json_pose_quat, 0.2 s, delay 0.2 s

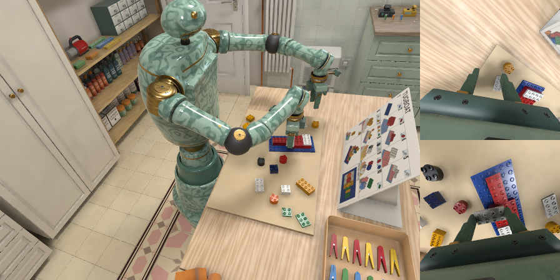R 510 -49 73, -1 0 -100, -8 100 0, 62. L 580 188 105, 1 0 -100, 37 -93 0, 47. Base. Camera 559 -859 834, -34 65 -68, 93 36 -13
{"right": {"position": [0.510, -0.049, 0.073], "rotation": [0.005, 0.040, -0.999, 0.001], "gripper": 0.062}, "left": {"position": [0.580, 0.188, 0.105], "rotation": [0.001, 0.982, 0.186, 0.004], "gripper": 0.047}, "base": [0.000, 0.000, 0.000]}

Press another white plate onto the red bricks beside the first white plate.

{"right": {"position": [0.540, -0.008, 0.065], "rotation": [0.001, 0.112, -0.994, -0.003], "gripper": 0.053}, "left": {"position": [0.581, 0.199, 0.101], "rotation": [0.000, 0.982, 0.190, 0.002]}}
